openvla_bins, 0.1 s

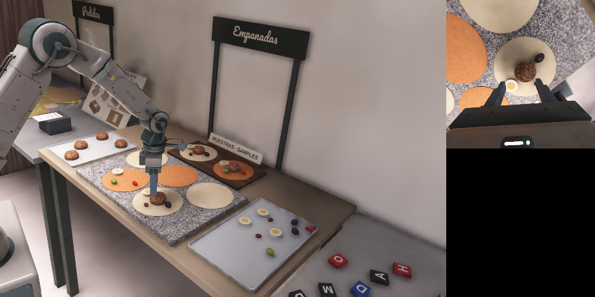R -223 117 1112, -9 91 41, 13 42 -90, 64. Base. Camera 1489, 9 -90 -42

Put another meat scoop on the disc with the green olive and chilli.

114 122 137 128 126 127 148 128 128 128
